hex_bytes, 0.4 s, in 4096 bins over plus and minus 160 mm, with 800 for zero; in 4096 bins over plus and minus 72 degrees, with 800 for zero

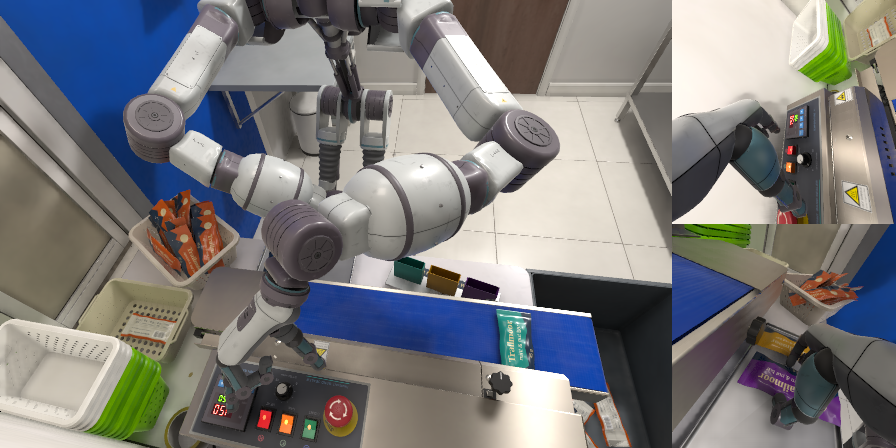R -211 900 532, -5 98 -21, -97 0 23, 33, tips 23 21 141, 24 94 140, 9 55 86. L -165 573 147, 17 90 -39, 92 0 40, 84, tips 21 13 152, 21 -129 153, 9 -54 92. Base. Camera 916, -10 79 61, 99 12 0

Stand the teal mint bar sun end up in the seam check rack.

8057FB7E9800800800C018008008008008008008008008008288CD7B381481684A6907FC76580D7FF86781B800800800800800800
